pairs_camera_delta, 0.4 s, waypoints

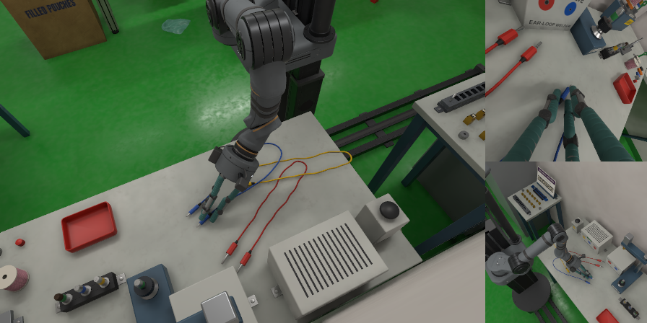R -96 145 844, -49 82 31, -49 3 -87, 23. Base. Camera 815, -4 -52 -86

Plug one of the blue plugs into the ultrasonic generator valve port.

position x=+1 y=+0 z=+4 rotation rx=+0.3 ry=+0.1 rz=-0.1 grip=-23 | base forward=-1 left=+0 turn_left=+0.0
